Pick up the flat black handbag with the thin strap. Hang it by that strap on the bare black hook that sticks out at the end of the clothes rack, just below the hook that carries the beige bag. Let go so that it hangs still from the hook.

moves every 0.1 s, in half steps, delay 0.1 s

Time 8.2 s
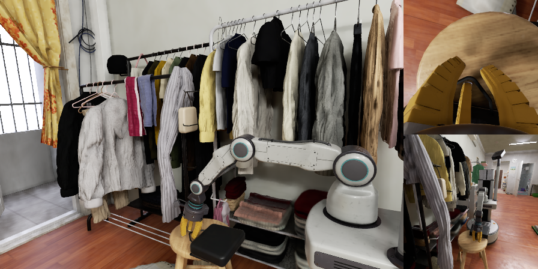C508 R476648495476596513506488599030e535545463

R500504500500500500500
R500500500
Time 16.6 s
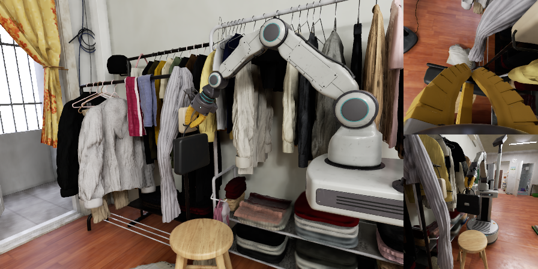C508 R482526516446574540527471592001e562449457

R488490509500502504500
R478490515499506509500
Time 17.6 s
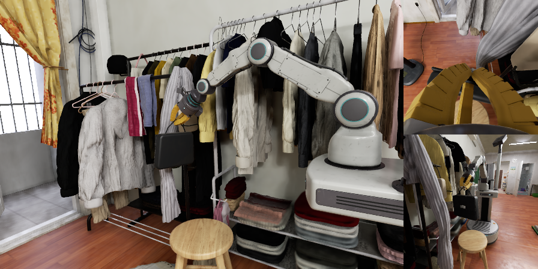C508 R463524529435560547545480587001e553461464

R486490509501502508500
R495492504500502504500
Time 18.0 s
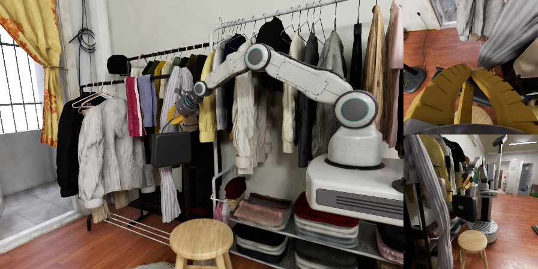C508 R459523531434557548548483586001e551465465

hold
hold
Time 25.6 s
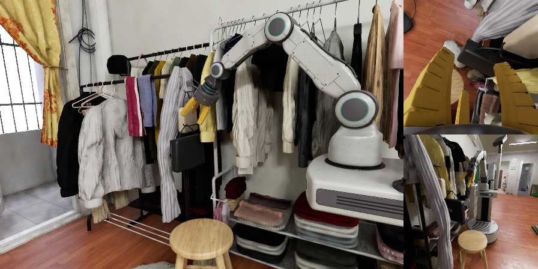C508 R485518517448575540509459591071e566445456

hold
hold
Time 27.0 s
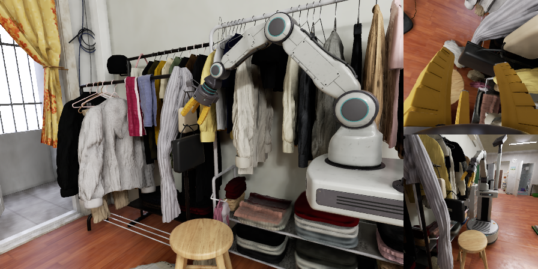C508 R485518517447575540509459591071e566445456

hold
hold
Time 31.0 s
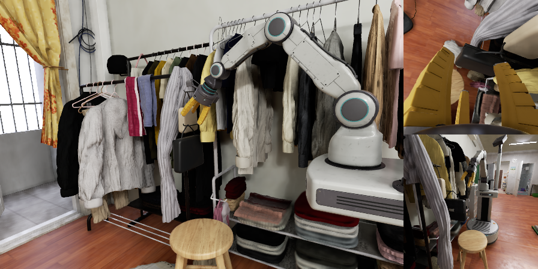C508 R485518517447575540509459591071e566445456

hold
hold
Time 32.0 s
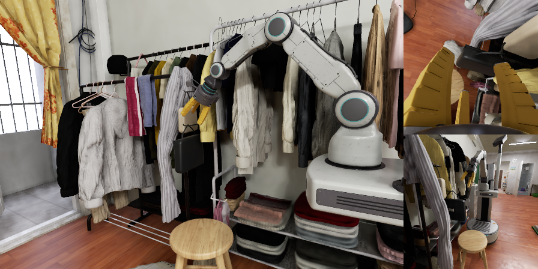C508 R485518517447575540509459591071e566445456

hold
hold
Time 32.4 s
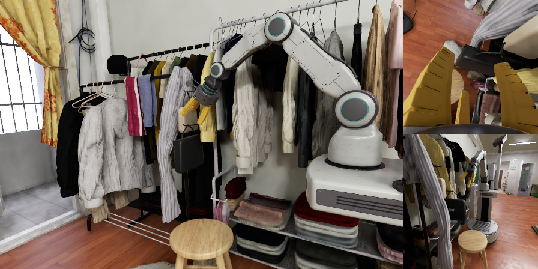C508 R485518517447575540509459591071e566445456

hold
hold
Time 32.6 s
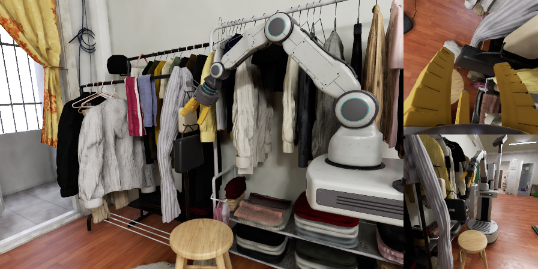C508 R485518517447575540509459591071e566445456

hold
hold
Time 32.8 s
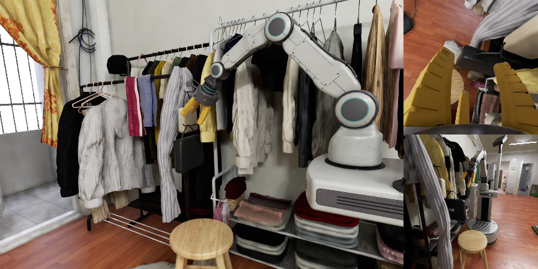C508 R485518517447575540509459591071e566445456

hold
hold
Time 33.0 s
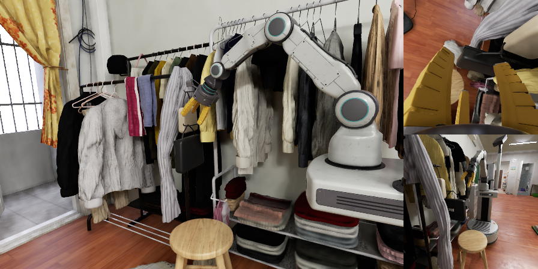C508 R485518517447575540509459591071e566445456

hold
hold
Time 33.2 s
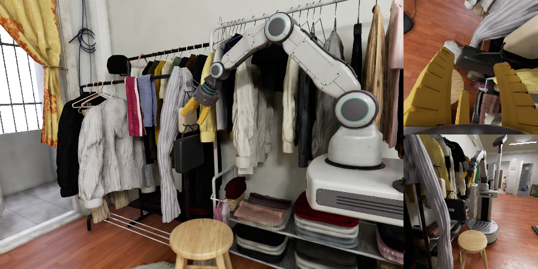C508 R485518517447575540509459591071e566445456

hold
hold
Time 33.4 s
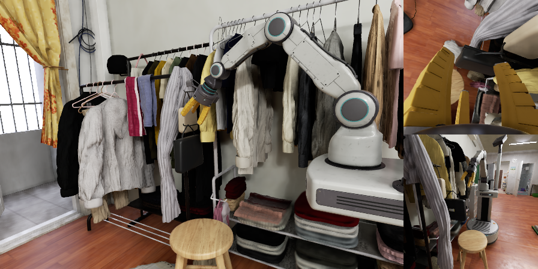C508 R485518517447575540509459591071e566445456

hold
hold
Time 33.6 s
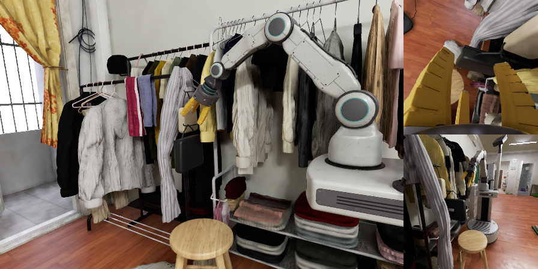C508 R485518517447575540509459591071e566445456

hold
hold
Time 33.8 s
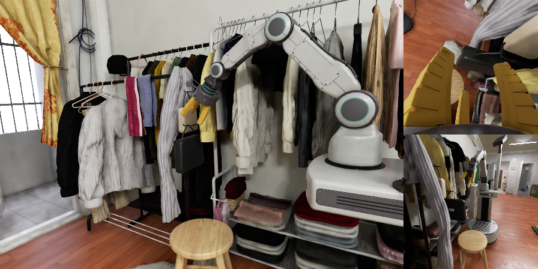C508 R485518517447575540509459591071e566445456

hold
hold
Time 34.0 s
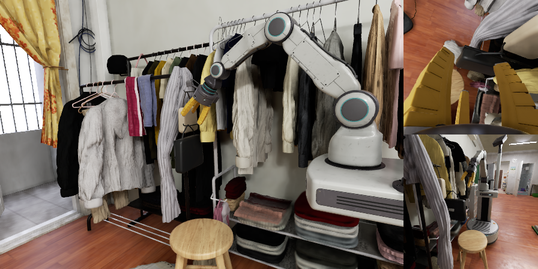C508 R485518517447575540509459591071e566445456

hold
hold
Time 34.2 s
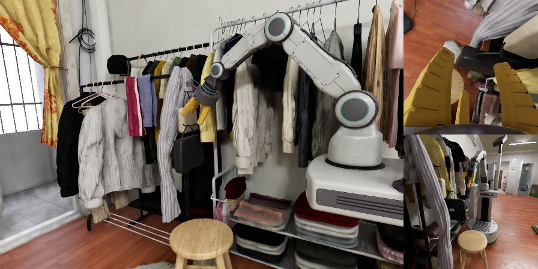C508 R485518517447575540509459591071e566445456

hold
hold
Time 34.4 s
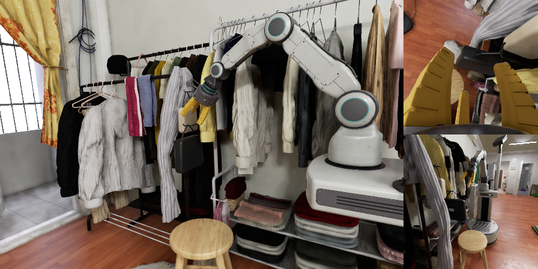C508 R485518517447575540509459591071e566445456

hold
hold
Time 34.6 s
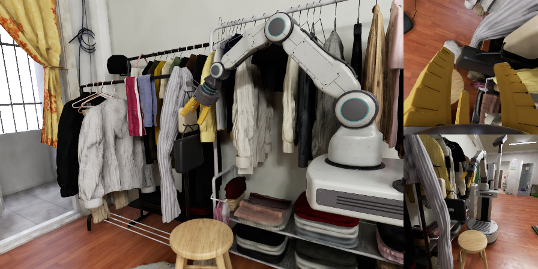C508 R485518517447575540509459591071e566445456

hold
hold
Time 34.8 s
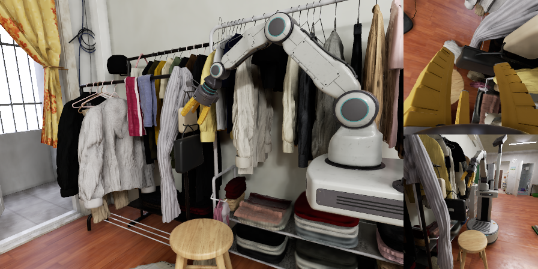C508 R485518517447575540509459591071e566445456

hold
hold
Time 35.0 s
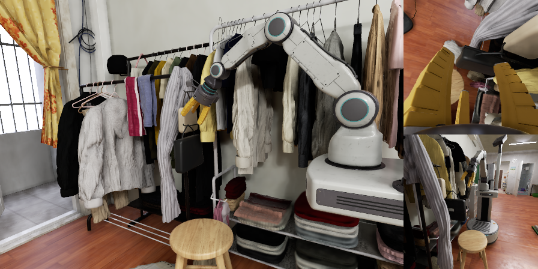C508 R485518517447575540509459591071e566445456

hold
hold
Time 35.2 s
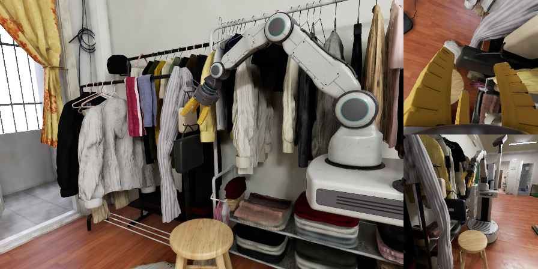C508 R485518517447575540509459591071e566445456

hold
hold
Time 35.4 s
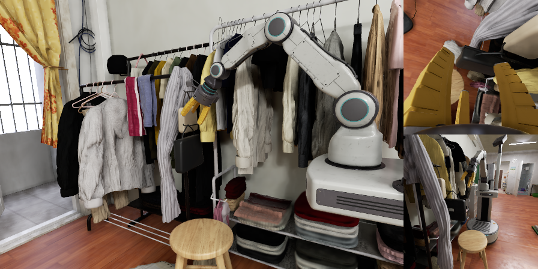C508 R485518517447575540509459591071e566445456

hold
hold
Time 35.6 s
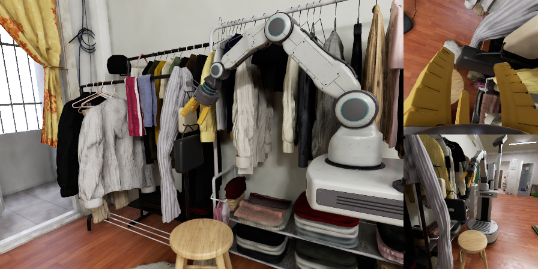C508 R485518517447575540509459591071e566445456

done
